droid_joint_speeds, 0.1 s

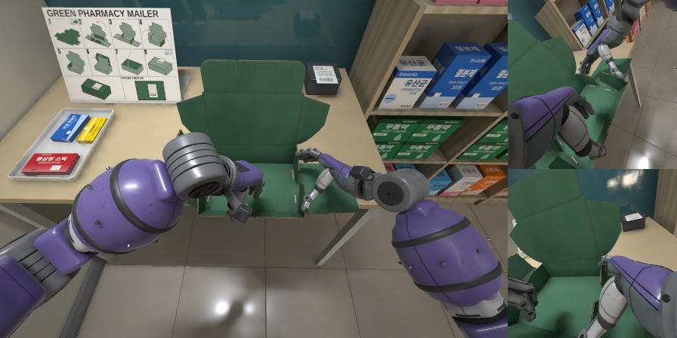R joints 19 31 -11 115 52 -55 41, 444 -109 78, -1 74 -67, 99 -7 -10, 96, tips 15 -36 106, 22 130 107, 4 130 108, -13 131 105. L joints 52 29 -53 128 31 -92 31, 370 20 101, -11 8 -99, -80 58 14, 60, tips 15 -10 125, 21 -84 125, 4 -84 126, -12 -84 122. Torso joints 467. Base. Head 0 54. Camera 142 0 545, 59 0 -81, 0 -100 0

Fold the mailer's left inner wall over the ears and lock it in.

[-0.17, -0.06, 0.02, 0.19, -0.22, 0.01, 0.17, 0.00, 0.000, 0.000, 0.000, 0.000, 0.000, 0.000, 0.000, 0.000, 0.000, 0.000, 0.000, 0.000, -0.20, 0.10, -0.10, -0.19, -0.15, 0.41, -0.17, 0.38, 0.000, 0.000, 0.000, 0.000, 0.000, 0.000, 0.000, 0.000, 0.000, 0.000, 0.000, 0.000, 0.000, 0.000, 0.000, 0.00, 0.00, 0.00]
